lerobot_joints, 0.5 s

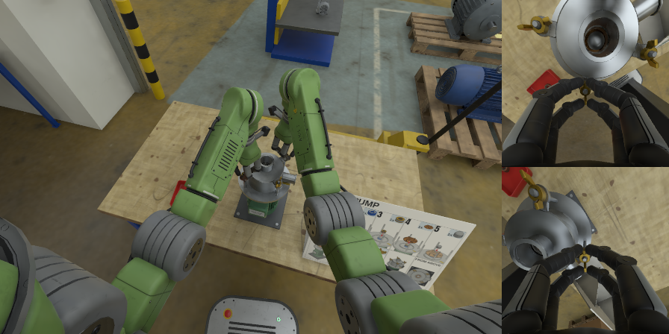R joints -15 21 43 52 114 154 173, 582 -62 1038, 0 0 -100, 73 -68 0, 2, tips 19 -10 148, 18 8 147, -18 9 147, -18 -10 147. L joints -18 -13 91 31 127 140 -170, 495 64 1039, -1 0 -100, -70 -71 1, 2, tips 19 8 147, 18 -10 148, -18 -8 146, -18 10 147. Torso joints 809. Base. Head 6 56. Camera 106 7 1644, 56 5 -83, 10 -100 0
{"right_j1.pos": -15.2, "right_j2.pos": 20.6, "right_j3.pos": 42.5, "right_j4.pos": 52.1, "right_j5.pos": 114.4, "right_j6.pos": 154.3, "right_j7.pos": 172.8, "right_grip.pos": 2, "right_thumb_x.pos": 18.8, "right_thumb_y.pos": -10.4, "right_thumb_z.pos": 147.6, "right_index_x.pos": 18.4, "right_index_y.pos": 7.7, "right_index_z.pos": 146.5, "right_middle_x.pos": -18.4, "right_middle_y.pos": 8.9, "right_middle_z.pos": 146.6, "right_ring_x.pos": -18.4, "right_ring_y.pos": -9.6, "right_ring_z.pos": 146.6, "left_j1.pos": -17.9, "left_j2.pos": -13.4, "left_j3.pos": 90.5, "left_j4.pos": 31.5, "left_j5.pos": 126.5, "left_j6.pos": 139.7, "left_j7.pos": -170.1, "left_grip.pos": 2, "left_thumb_x.pos": 18.5, "left_thumb_y.pos": 7.7, "left_thumb_z.pos": 146.8, "left_index_x.pos": 18.4, "left_index_y.pos": -10.5, "left_index_z.pos": 147.5, "left_middle_x.pos": -18.4, "left_middle_y.pos": -8.3, "left_middle_z.pos": 146.2, "left_ring_x.pos": -18.4, "left_ring_y.pos": 10.2, "left_ring_z.pos": 146.8, "t1.pos": 809.2, "forward.pos": 0.0, "left.pos": 0.0, "turn_left.pos": 0.0, "pan.pos": 5.5, "tilt.pos": 55.9}

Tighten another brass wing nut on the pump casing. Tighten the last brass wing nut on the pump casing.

{"right_j1.pos": -15.2, "right_j2.pos": 18.9, "right_j3.pos": 50.8, "right_j4.pos": 44.7, "right_j5.pos": 116.4, "right_j6.pos": 152.0, "right_j7.pos": 143.1, "right_grip.pos": 14, "right_thumb_x.pos": 18.8, "right_thumb_y.pos": -17.6, "right_thumb_z.pos": 146.1, "right_index_x.pos": 18.4, "right_index_y.pos": 16.3, "right_index_z.pos": 146.1, "right_middle_x.pos": -18.4, "right_middle_y.pos": 16.5, "right_middle_z.pos": 146.2, "right_ring_x.pos": -18.4, "right_ring_y.pos": -16.6, "right_ring_z.pos": 146.1, "left_j1.pos": -17.9, "left_j2.pos": -12.1, "left_j3.pos": 87.5, "left_j4.pos": 36.7, "left_j5.pos": 121.3, "left_j6.pos": 146.3, "left_j7.pos": -144.2, "left_grip.pos": 14, "left_thumb_x.pos": 18.5, "left_thumb_y.pos": 16.4, "left_thumb_z.pos": 146.4, "left_index_x.pos": 18.4, "left_index_y.pos": -16.6, "left_index_z.pos": 146.1, "left_middle_x.pos": -18.4, "left_middle_y.pos": -15.9, "left_middle_z.pos": 146.1, "left_ring_x.pos": -18.4, "left_ring_y.pos": 16.9, "left_ring_z.pos": 146.6, "t1.pos": 809.3, "forward.pos": -0.1, "left.pos": 0.1, "turn_left.pos": 0.0, "pan.pos": 5.5, "tilt.pos": 55.9}
